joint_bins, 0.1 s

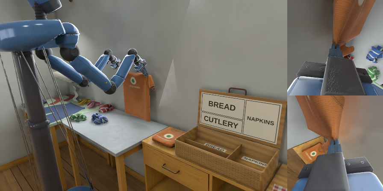R joints 0 36 103 0 -104 -90, 690 -217 1264, 58 0 -82, 82 -1 58, 3. L joints -13 38 99 -7 -102 -81, 693 102 1264, 58 0 -82, -82 1 -58, 3. Torso joints 838. Base. Camera -470 -1396 1547, 66 70 -27, 71 -70 -7

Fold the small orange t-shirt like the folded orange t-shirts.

128 128 125 128 131 128 5 128 128 125 128 131 128 3 128 128 128 128
